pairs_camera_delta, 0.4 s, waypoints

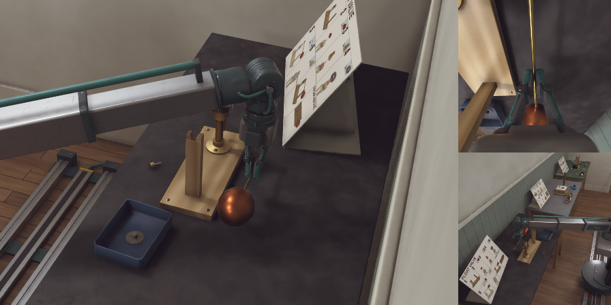R 53 40 1577, -8 83 56, 95 23 -20, 4. Camera 1092, 5 -78 -63

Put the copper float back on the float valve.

position x=-45 y=-86 z=-57 rotation rx=-0.9 ry=+0.2 rz=+0.4 grip=-4
